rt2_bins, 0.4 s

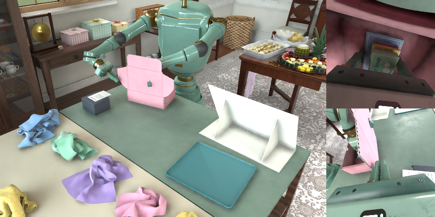R 654 -190 922, 0 85 -53, 100 1 0, 4. L 553 -2 797, 0 -1 -100, 1 -100 1, 84. Base. Camera 1888 688 1625, -78 -36 -52, -43 90 1

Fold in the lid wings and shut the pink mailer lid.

0 128 129 128 128 128 128 238 128 129 125 128 128 128 83 128 128 128
